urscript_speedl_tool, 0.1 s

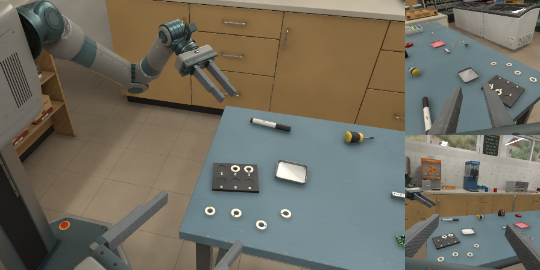R -10 419 311, 59 7 80, 80 7 -60, 128. L 69 522 842, 62 45 -65, -70 -5 -71, 40. Camera 687, 0 62 78, 100 0 0

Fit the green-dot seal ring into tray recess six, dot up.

speedl(in_tool([-0.002, 0.003, -0.002, 0.00, 0.00, 0.00]), a=5) # right
rq_move(0) # right
speedl(in_tool([-0.026, 0.137, 0.175, 0.17, -0.39, -0.09]), a=5) # left
rq_move(176) # left
